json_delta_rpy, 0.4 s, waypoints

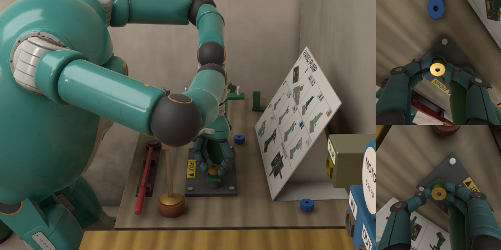R 405 -103 66, 1 0 -100, -79 62 0, 25, tips 0 -22 146, 12 20 146, -12 20 147. L 404 68 66, 1 2 -100, 68 -74 0, 25, tips 0 22 145, 12 -20 146, -12 -21 147. Base. Camera 437 -1281 757, -7 90 -44, 100 6 -4

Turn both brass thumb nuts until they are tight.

{"right": {"position": {"x": -0.2, "y": -0.3, "z": -0.1}, "rotation": {"roll": -0.3, "pitch": -0.1, "yaw": 44.5}, "grip": 0.25, "thumb": {"thumb_x": 0.0, "thumb_y": -3.2, "thumb_z": 0.0}, "index": {"index_x": 0.0, "index_y": 3.3, "index_z": 0.0}, "middle": {"middle_x": 0.0, "middle_y": 3.4, "middle_z": 0.0}}, "left": {"position": {"x": 0.6, "y": 0.8, "z": 0.1}, "rotation": {"roll": -0.7, "pitch": 0.1, "yaw": 43.9}, "grip": 0.25, "thumb": {"thumb_x": 0.0, "thumb_y": 1.3, "thumb_z": -0.1}, "index": {"index_x": 0.0, "index_y": -3.0, "index_z": 0.0}, "middle": {"middle_x": 0.0, "middle_y": -3.1, "middle_z": 0.0}}, "base": {"forward": 0.0, "left": 0.6, "turn_left": 0.0}}
